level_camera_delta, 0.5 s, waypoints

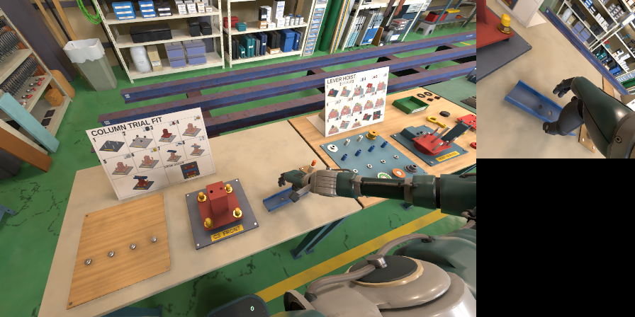R 200 646 379, 0 100 0, -44 0 90, 67, tips 15 6 124, 23 88 126, 6 88 125, -10 40 66, -21 39 59. Base. Head -20 49. Camera 1557, 0 76 65, 100 0 0

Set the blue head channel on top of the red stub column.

R500521501500500500502t500499500i500500500m500500500r500500500l500500500
